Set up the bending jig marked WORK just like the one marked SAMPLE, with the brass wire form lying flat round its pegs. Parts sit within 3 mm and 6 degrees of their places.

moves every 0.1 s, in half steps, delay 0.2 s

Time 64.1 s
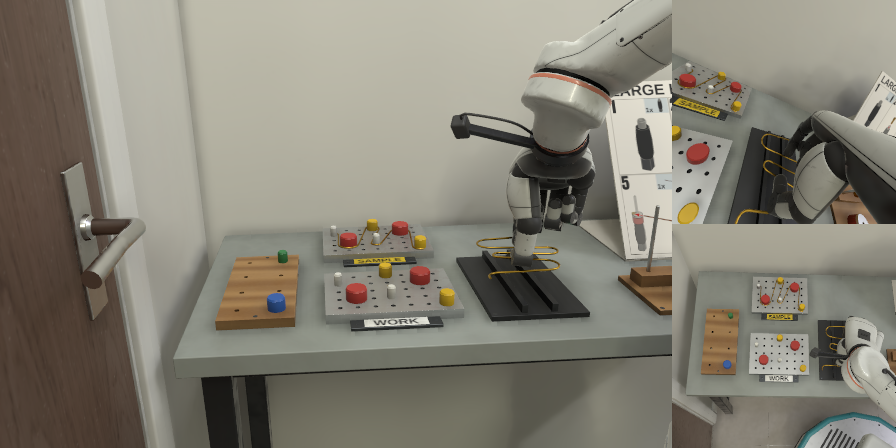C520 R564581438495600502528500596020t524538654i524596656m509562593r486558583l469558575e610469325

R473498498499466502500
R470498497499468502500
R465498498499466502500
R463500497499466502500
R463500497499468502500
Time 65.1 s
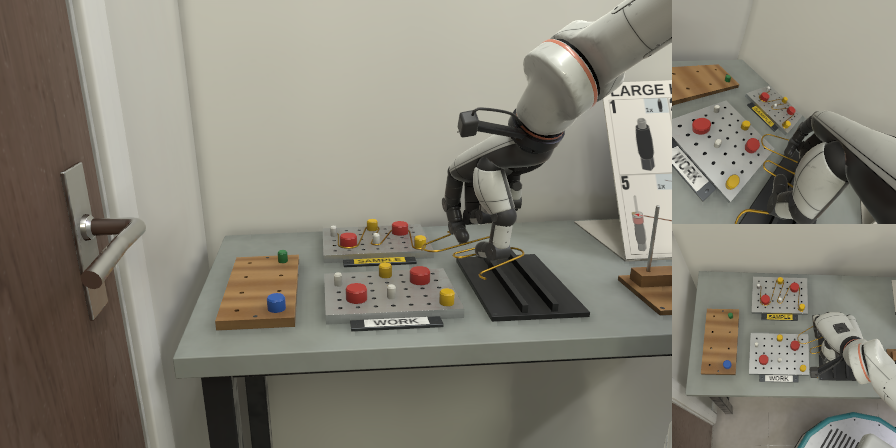C520 R546579436496600499467500594021t524538654i524596656m509564591r486560582l469559574e607469327

R463498499499468504500
R463500497499466504500
R461500497499466504500
R464500495499468502500
R463498497499468502500
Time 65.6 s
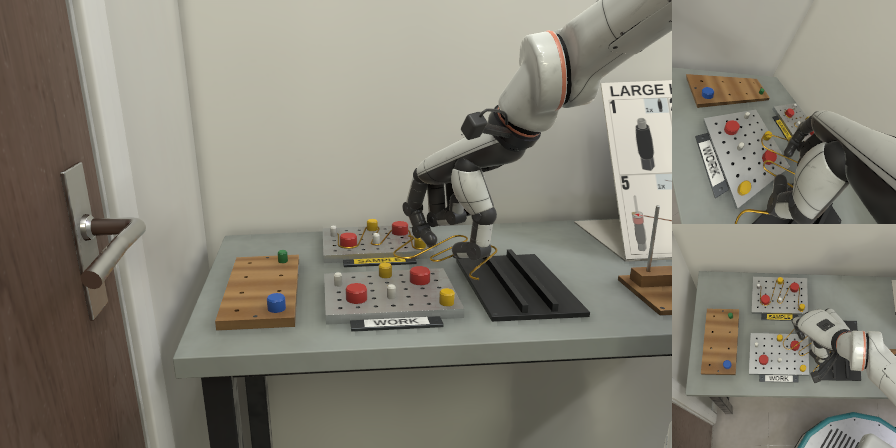C520 R536580436497600497439501579021t524538654i524596656m509564591r486560582l469559574e604468334

R461498497499466504500
R463500497497466503500
R463500497497468503500
R468500496499468502500
R476500497499468502500
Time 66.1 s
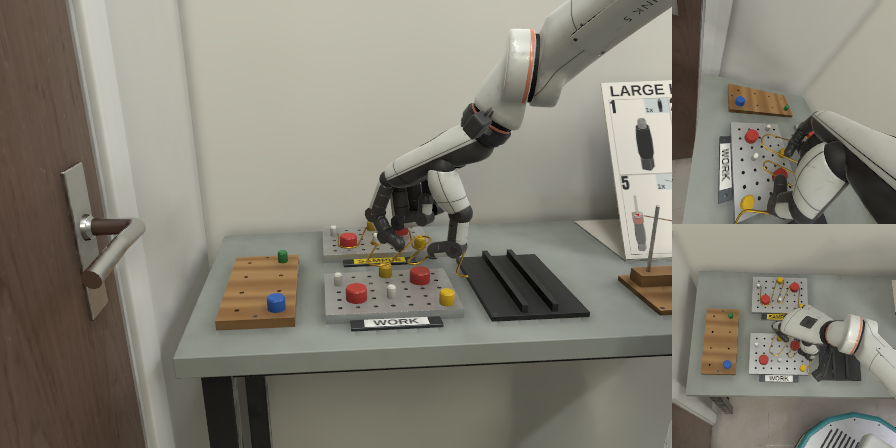C520 R526579435498600496417501556021t524538654i524596656m509564591r486560582l469559574e599468343

R480506498499472502500
R477514499498482501500
R480520498498490501500
R488524498
R496520499
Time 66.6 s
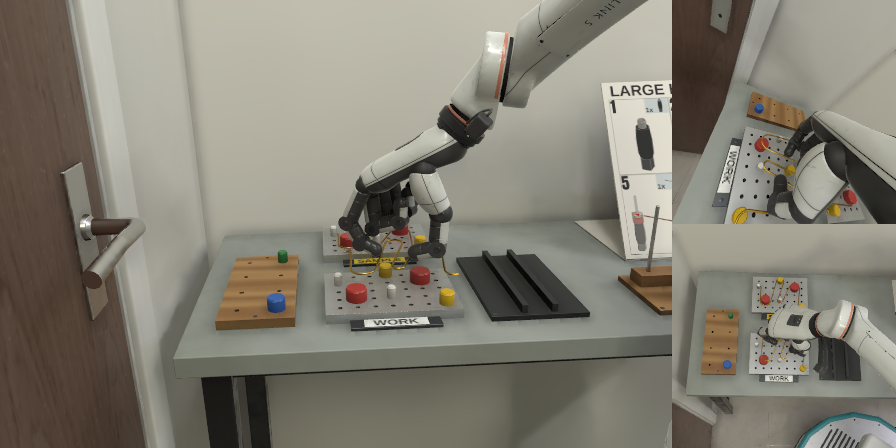C520 R519581435499600495406501535021t524538654i524596656m509564591r486560582l469559574e594469351

hold
hold
hold
R502500499
hold
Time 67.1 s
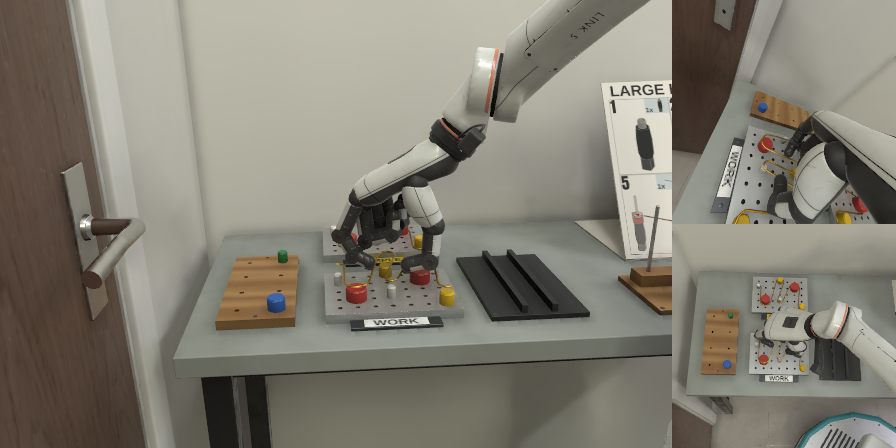C520 R517585435499600495406500534021t524538654i524596656m509564591r486560582l469559574e594470353

hold
hold
R501500498499498502500
R499504498497498503500
R499506498494498505500
R500506500494498505500
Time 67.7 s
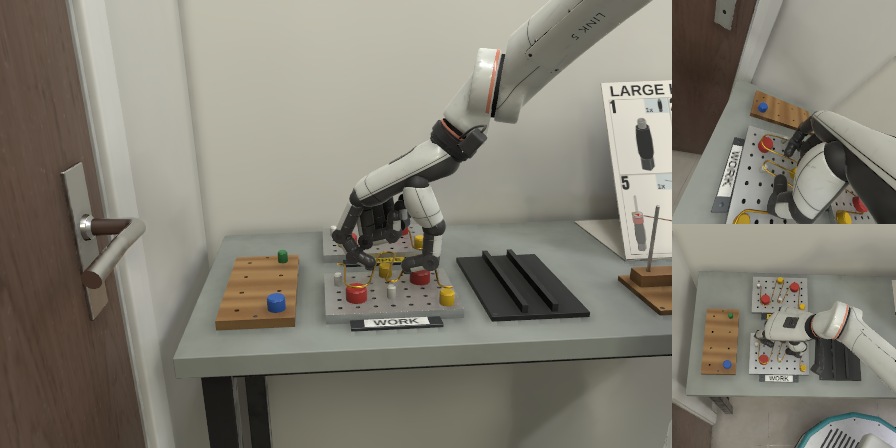C520 R517585434498600495406500533021t524538654i524596656m509564591r486560582l469559574e593470354

R502504501494498505500
R501504498495500503500
R501506498498500501500
R501506498
R500506500
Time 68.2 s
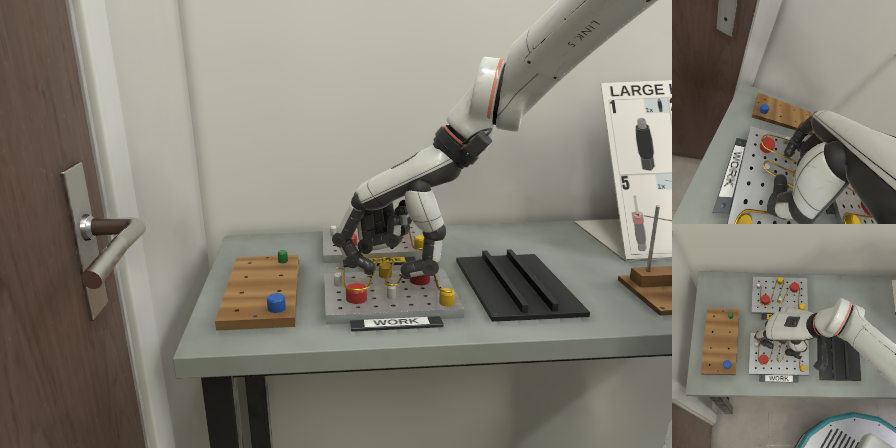C520 R517587434495599490405498532021t524538654i524596656m509564591r486560582l469559574e592470357

R500506500
R501508498
R502510499
R502510499
R500508500
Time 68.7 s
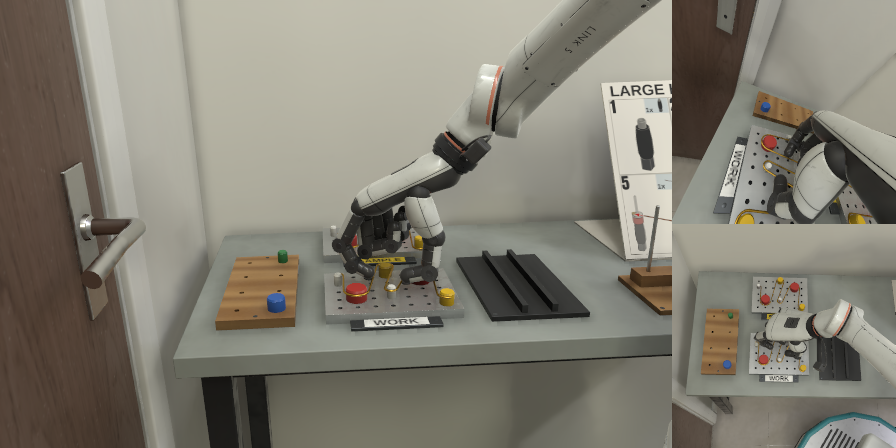C520 R517589434495599489405498532021t524538654i524596656m509564591r486560582l469559574e592471358

R500504500
R501502498
hold
hold
hold
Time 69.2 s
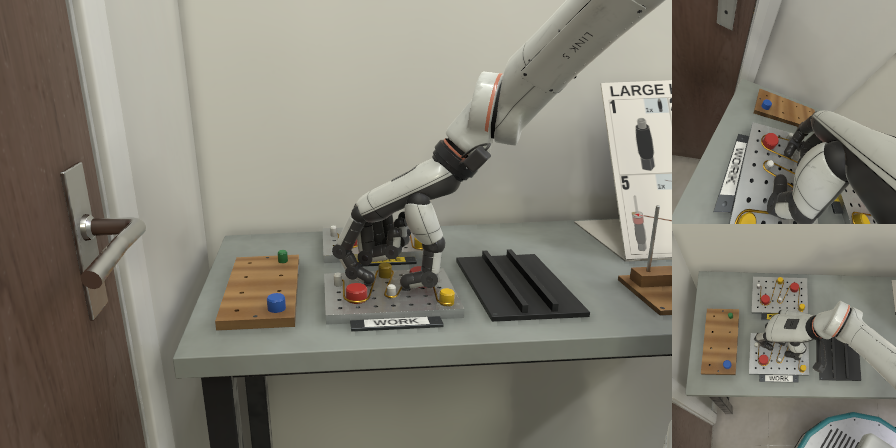C520 R517591434495599489405498532021t524538654i524596656m509564591r486560582l469559574e591471359

Rt500502500i500498500
Rt501500500i500499500
Rt500499500i500501500
Rt500498500i500502500
Rt499497500i500503500
hold
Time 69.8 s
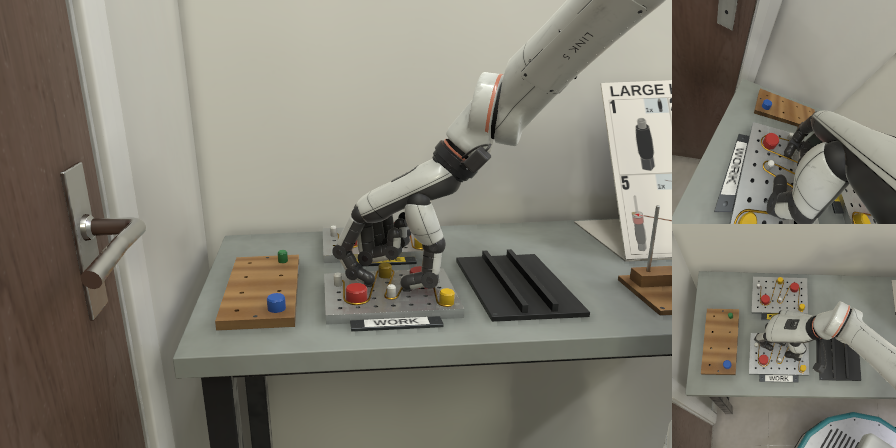C520 R517591434495599490405498532022t524537655i524597657m509564591r486560582l469559574e591471358

Rm500499505r500499502l500499502
Rm500499508r500500505
Ri499500500m500499510r500499506l501497505
Rm500499508r500499505l501498505
R502490501m500500505l500499503
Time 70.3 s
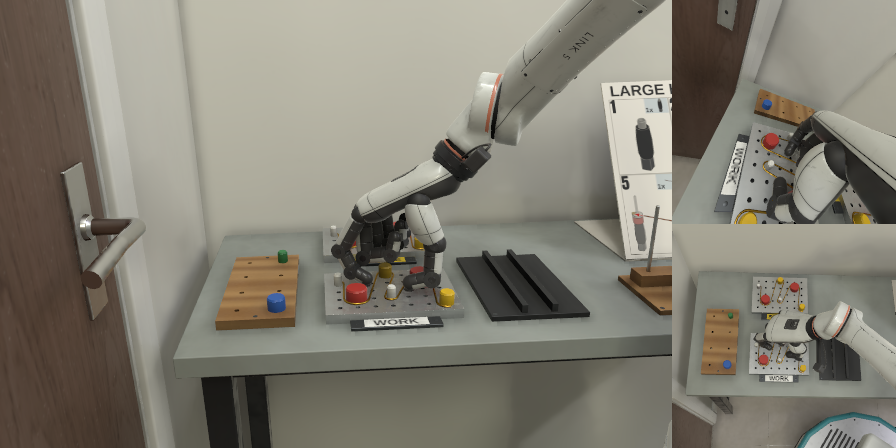C520 R517591434495599490405498532025t524534655i524599657m509562599r486560586l469557577e591471358

R502474501m500500503r499500503l500500502
R504450499r499500503l501500503
R512426502r500500503
R529412507l501500503
R549414511r500499502
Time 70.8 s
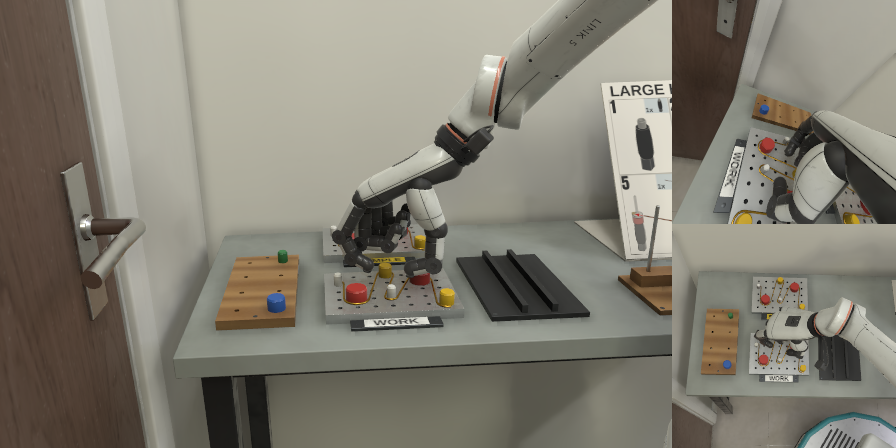C520 R518581434494599490405498532025t524534655i524599657m509562605r486559592l470556583e594470353

R557424513l500500501
R554434514r500499501
R546448512
R535460509
R522474505
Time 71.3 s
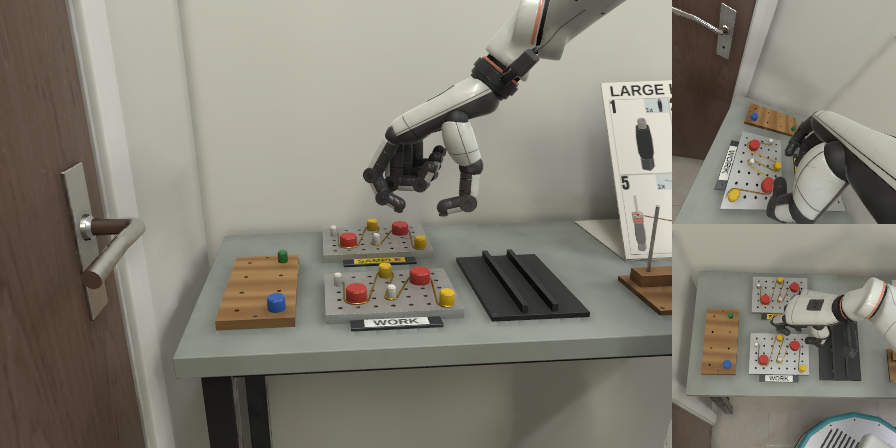C520 R531562437494599490405497532025t524534655i524599657m509562605r486557594l470555585e599468345

R510488503
hold
hold
hold
hold
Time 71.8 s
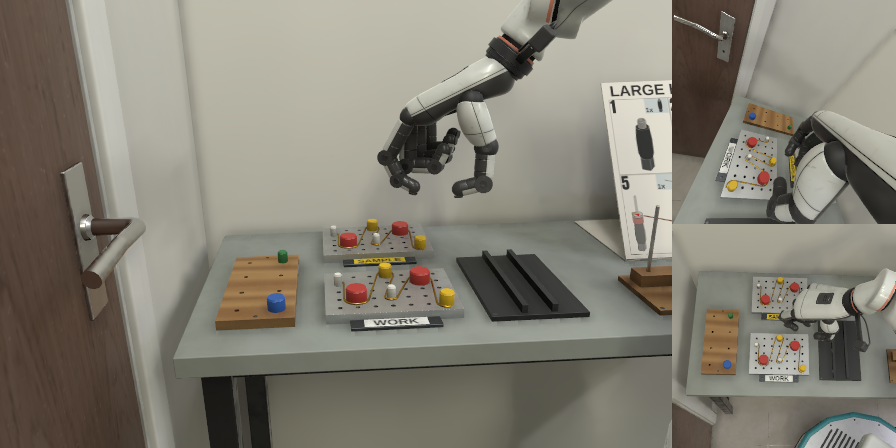C520 R534559438494599490405498532025t524534655i524599657m509562605r486557594l470555585e600468344

hold
hold
hold
hold
hold
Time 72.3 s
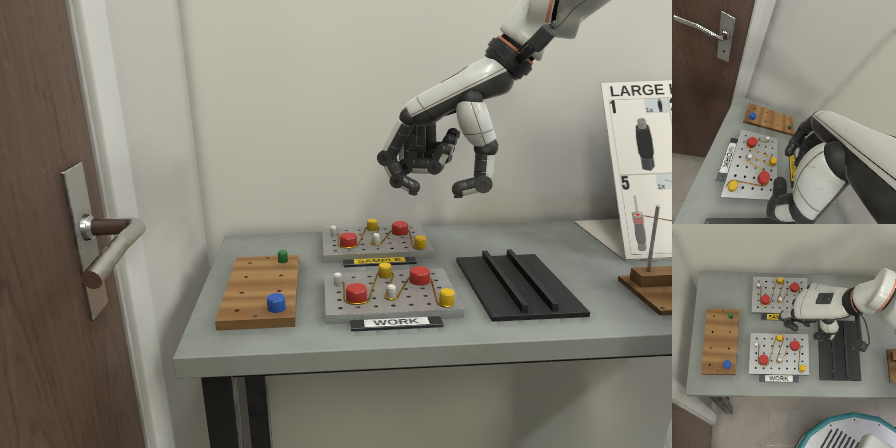C520 R534559438494599490405498532025t524534655i524599657m509562605r486557594l470555585e600468344

hold
hold
hold
hold
hold
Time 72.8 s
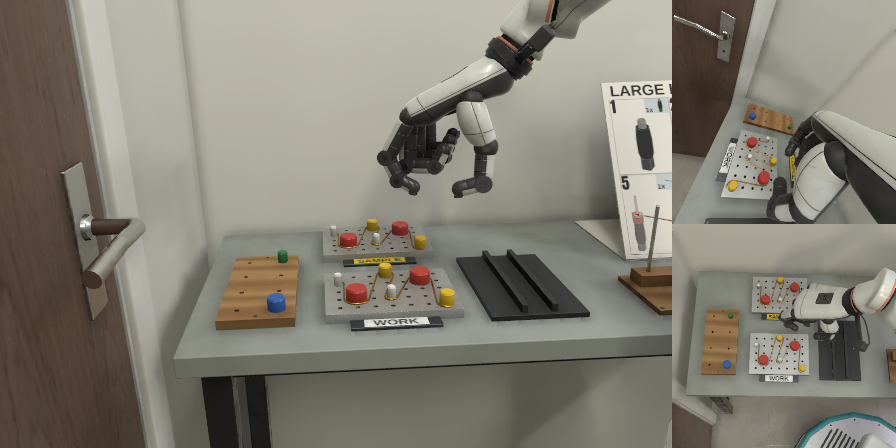C520 R534559438494599490405498532025t524534655i524599657m509562605r486557594l470555585e600468344

done
